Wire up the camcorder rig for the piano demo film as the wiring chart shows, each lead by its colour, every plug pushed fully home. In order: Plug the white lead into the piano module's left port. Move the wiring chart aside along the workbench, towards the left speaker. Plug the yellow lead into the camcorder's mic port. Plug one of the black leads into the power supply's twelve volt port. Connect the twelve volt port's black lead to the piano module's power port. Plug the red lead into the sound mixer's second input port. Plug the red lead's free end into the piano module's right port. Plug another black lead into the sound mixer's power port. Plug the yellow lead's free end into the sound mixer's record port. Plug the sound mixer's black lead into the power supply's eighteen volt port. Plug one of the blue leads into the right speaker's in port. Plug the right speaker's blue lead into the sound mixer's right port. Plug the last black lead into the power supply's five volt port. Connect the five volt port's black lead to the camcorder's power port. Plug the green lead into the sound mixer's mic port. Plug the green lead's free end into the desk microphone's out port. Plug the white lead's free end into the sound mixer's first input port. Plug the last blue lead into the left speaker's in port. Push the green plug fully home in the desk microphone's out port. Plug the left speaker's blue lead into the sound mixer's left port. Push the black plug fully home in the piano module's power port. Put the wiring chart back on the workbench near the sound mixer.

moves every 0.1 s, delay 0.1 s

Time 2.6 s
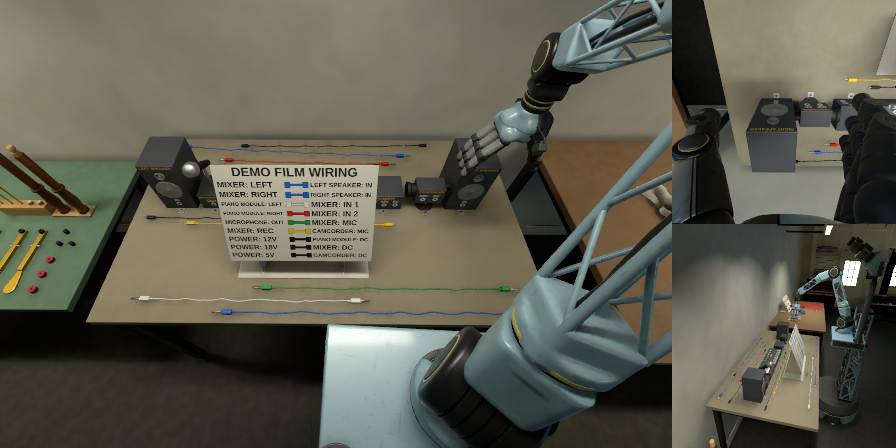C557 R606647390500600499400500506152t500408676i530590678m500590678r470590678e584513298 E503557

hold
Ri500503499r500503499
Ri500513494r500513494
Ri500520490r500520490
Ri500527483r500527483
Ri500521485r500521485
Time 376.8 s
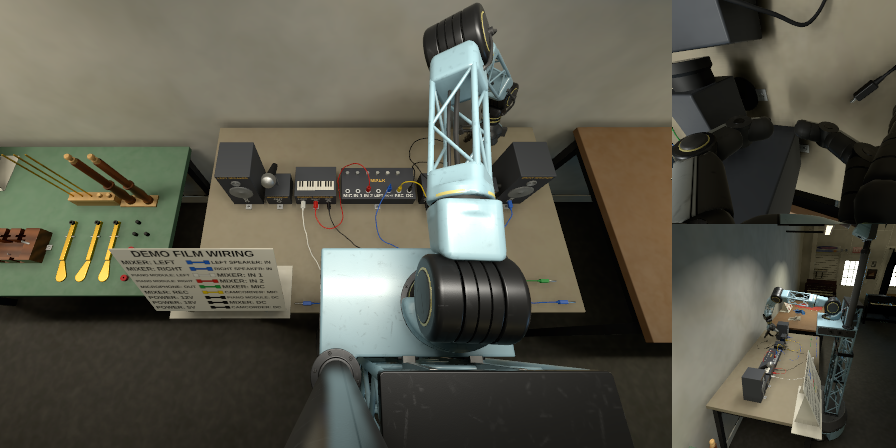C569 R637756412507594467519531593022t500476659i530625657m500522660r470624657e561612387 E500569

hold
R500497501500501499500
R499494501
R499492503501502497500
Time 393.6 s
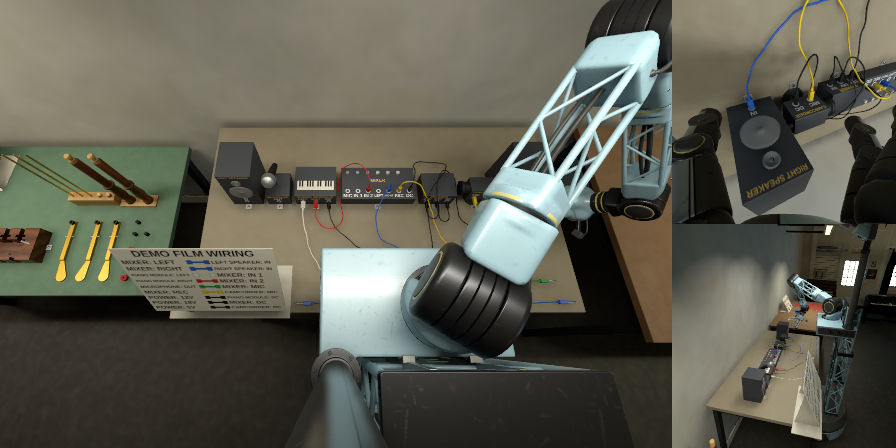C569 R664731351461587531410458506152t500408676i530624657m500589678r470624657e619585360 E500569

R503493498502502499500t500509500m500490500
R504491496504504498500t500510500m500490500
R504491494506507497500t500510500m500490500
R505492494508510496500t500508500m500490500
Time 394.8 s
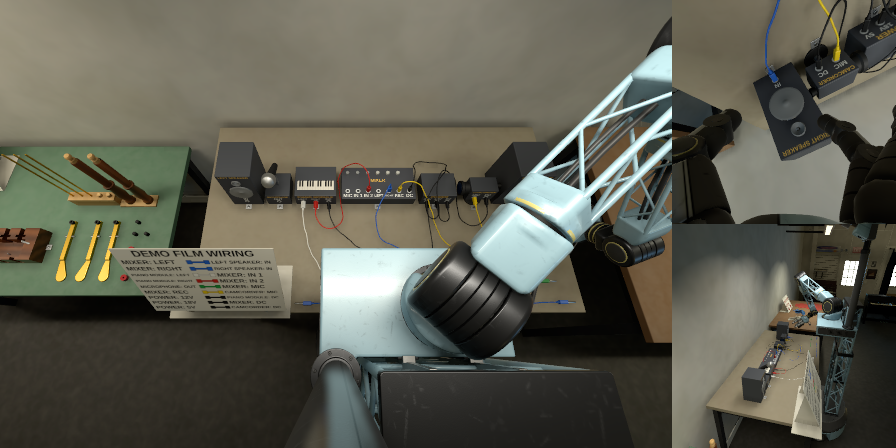C569 R671730345493573568416459536090t500437676i530624657m500550678r470624657e637581342 E500569

R511511492506518501500t500509500m500488500
R512512493504518502500t500509500m500488500
R512514493502518502500t500509500m500495500
R513514493500518502500t500510500m500495500
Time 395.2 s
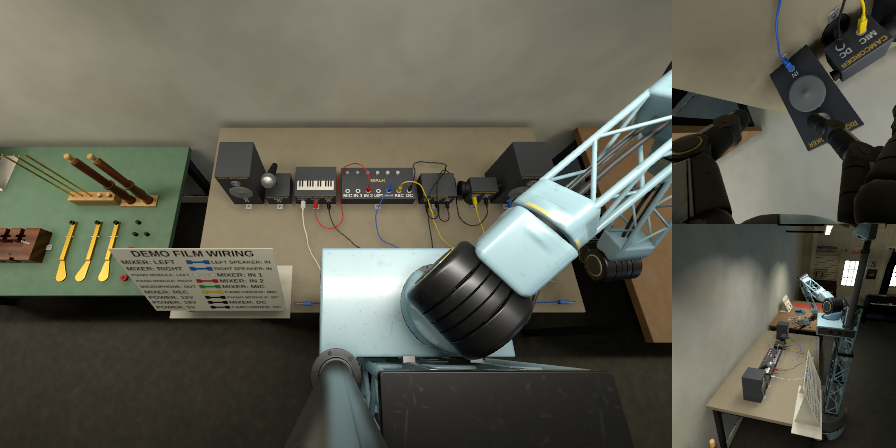C569 R677735342511568573429454553066t500447676i530624657m500536678r470624657e644585337 E500569

R514513494498518502500t500511500
R514513495496518501500t500512500
R513513496494518500500t500501500m500498500
R512513497493517500500t500507499i500499501m500488497r500497503
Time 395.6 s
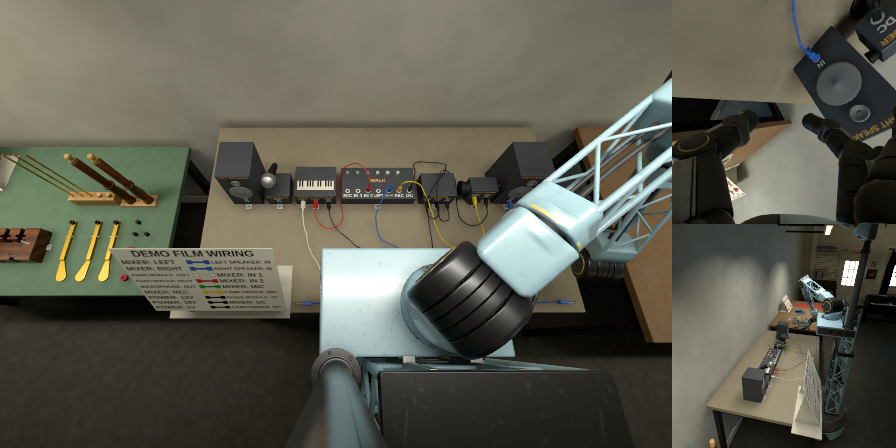C569 R683741339528570565447454571051t500459676i530624657m500533678r470624657e643587339 E500569

R509511500492517499500t500502500i500501500m500500499r500501500
R507510501490517498500t500505500m500503500
R505508503489516498500t500504500r500501499
R503507505489515497500i500499501
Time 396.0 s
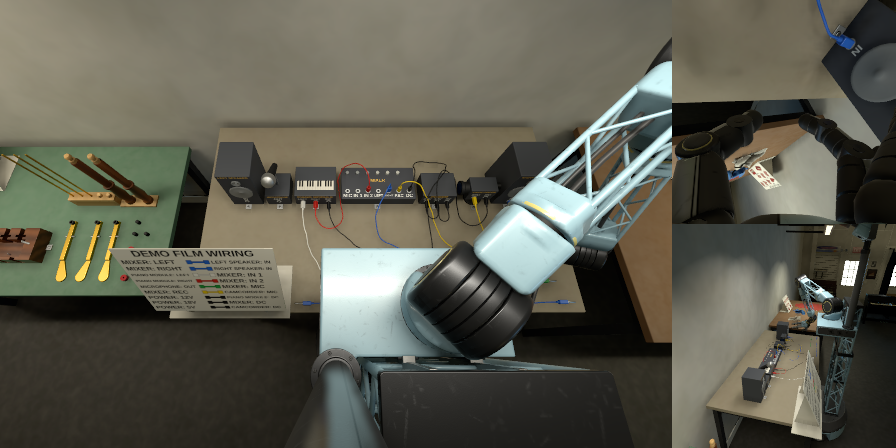C569 R687745338541576551464463585045t500462676i530626656m500530677r470624657e638586345 E500569

R500506507488514496500
R497505509487514495500
R495504511488513494500r500502498
R493504511488512493500
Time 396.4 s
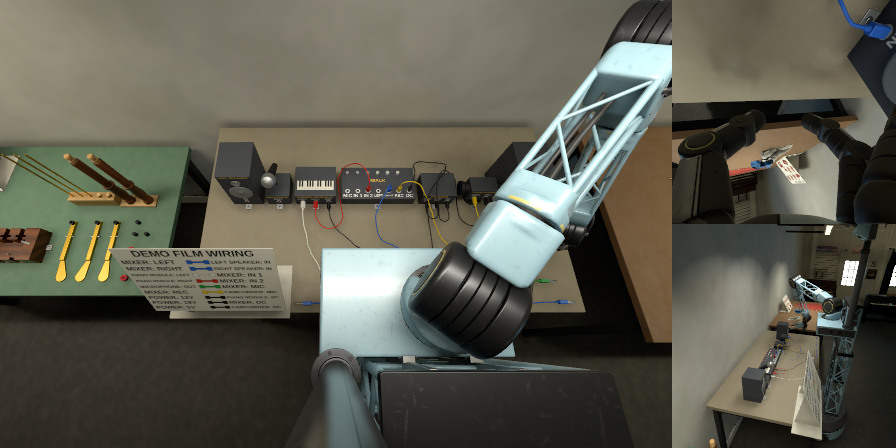C569 R688748340554580525484481597045t500464676i530625657m500533678r470623659e617588363 E500569

R492505511489511494500e443518539
R493505512491509494500e447520533
R495507512493507495500i500507494
R496507511495504497500
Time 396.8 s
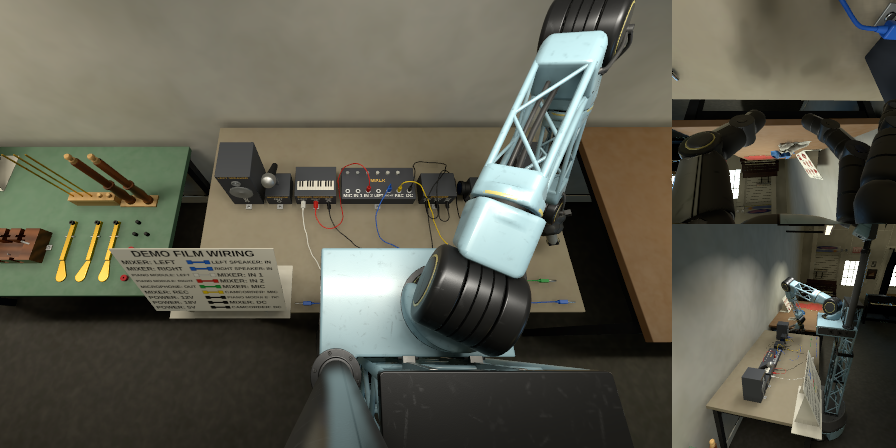C569 R685750343562578507496494600045t500465676i530616664m500533678r470623659e599596375 E500569

R497504509497502498500i500512489
R498501507i500514487
Ri500515486
Ri500521481
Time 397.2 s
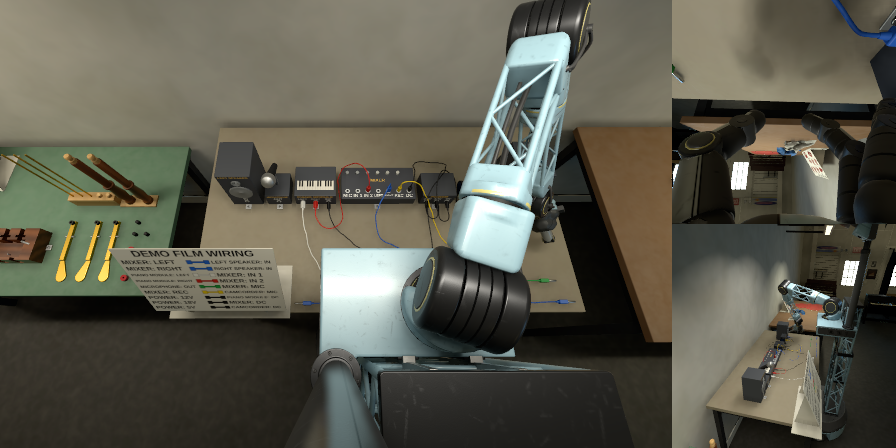C569 R685752344564577502500498600045t500465676i530613666m500533678r470623659e594599378 E500569

R499500505i500518483
Ri500521480 B497500500
R499500506500499500500i500518483 B486500500
Ri500520481 B471500500
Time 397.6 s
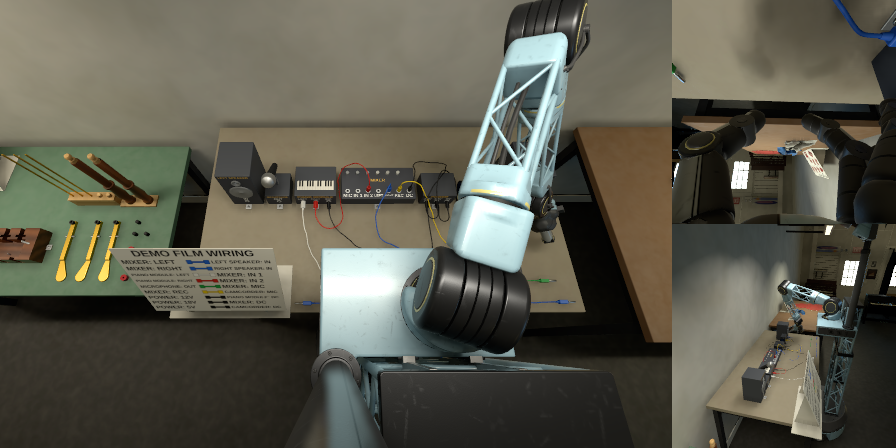C569 R685752343564577501500498600045t500465676i530617663m500533678r470623659e593599376 E500569

Ri500516484 B458500500
Ri500505494 B449500500
Ri500494506 B443500499
Ri500494506 B442500499
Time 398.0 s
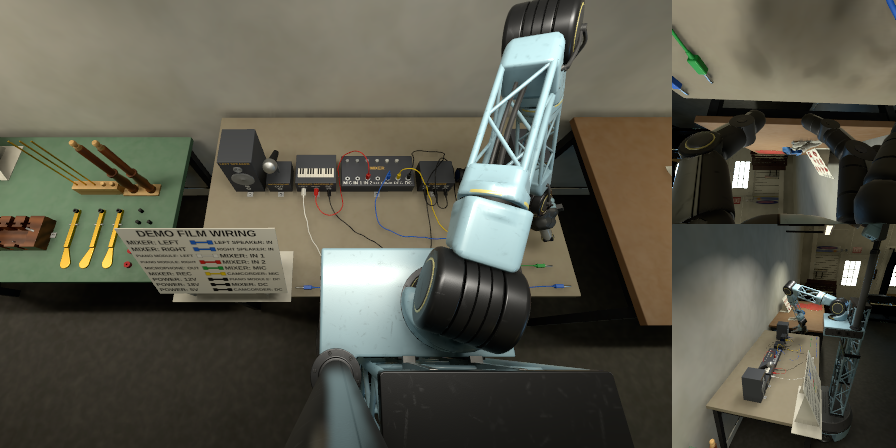C569 R685752344564577502500498600045t500465676i530631650m500533678r470623659e593599378 E500569

B445500499
B453500499
Ri500502498 B465500500
B480500500
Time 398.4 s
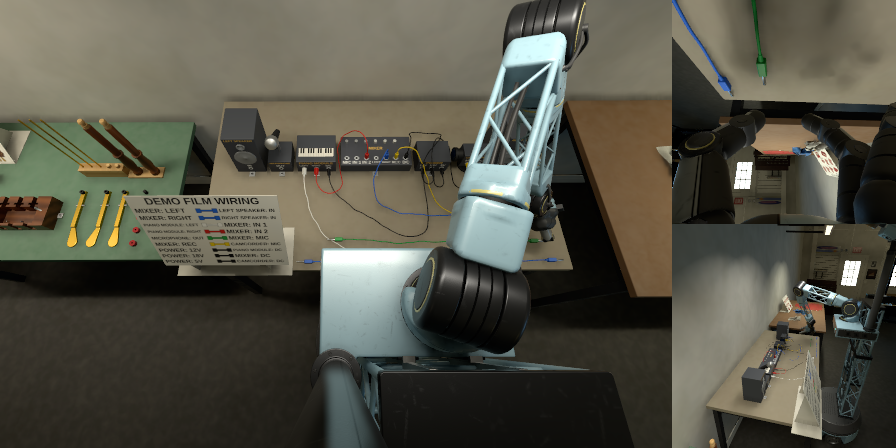C569 R685752345564577502499498600045t500465676i530622659m500533678r470623659e593599377 E500569

hold
Ri500504496
hold
hold
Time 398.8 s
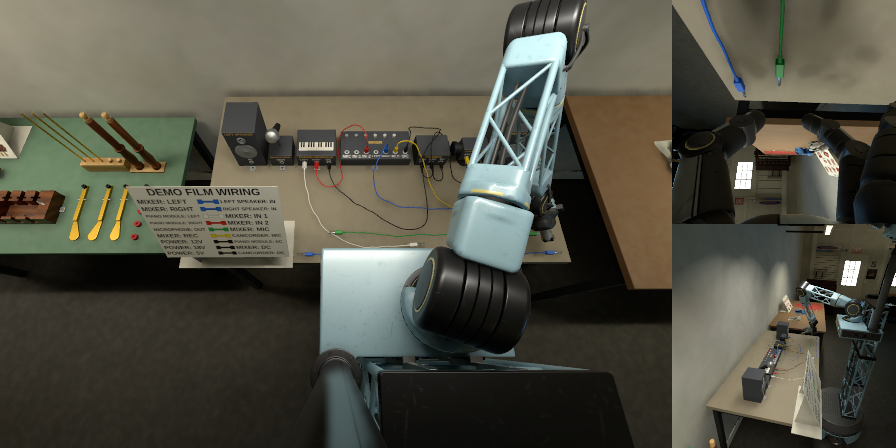C569 R684752344564577502499498600045t500465676i530622660m500533678r470623659e593599378 E500569

R500503499t500501500i500503497m500499500r500502498
R499508500t500505500m500496500
R499514499t500508500m500492500
R499519498t500505500m500496500
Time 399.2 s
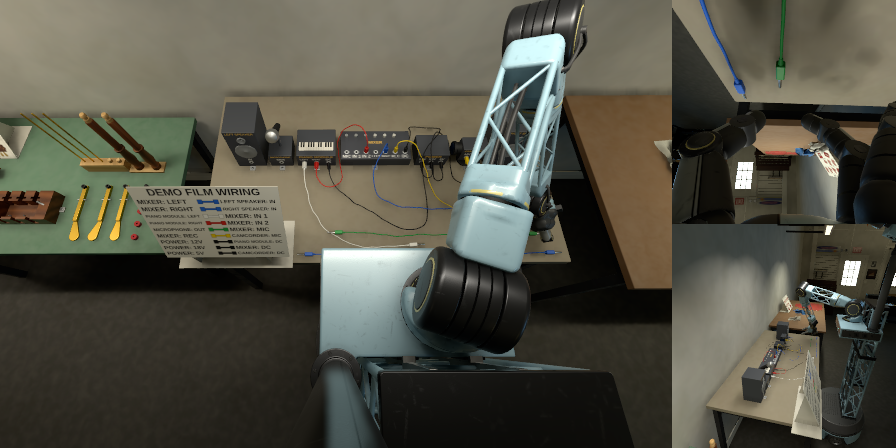C569 R684754344564577502499498600040t500467676i530621660m500530678r470622660e594602379 E500569

R498524498t500505500m500496500
R498527498t500501500m500499500
R498525498t500507498i500502498m500489497r500501499
R498522498t500501500i500504497m500499500r500503497
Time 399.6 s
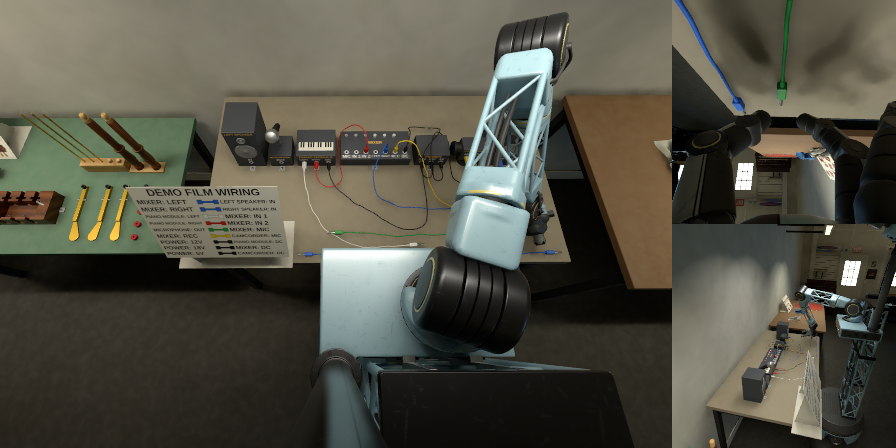C569 R684765343564577502499498600030t500472676i530621660m500526678r470622660e594613380 E500569

R499517499t500501500m500499500
R499513499t500508498i500501499m500489497r500501499
R500508499t500500501i500502498m500501501r500504497
R500505500t500503500i500500499m500497500r500503497
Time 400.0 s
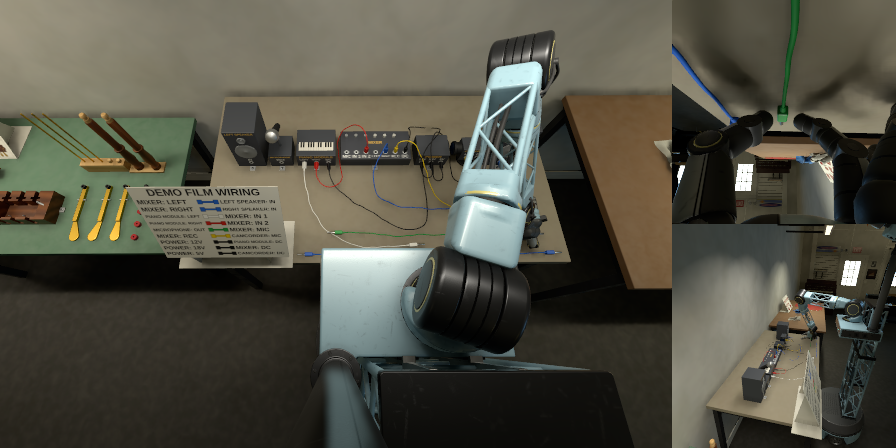C569 R683772343564577502499498600016t500477674i530623658m500517676r470620661e594619380 E500569

Rt500496502i500502499m500506503r500504496
Rm500504501r500502498
Rt500495502
hold
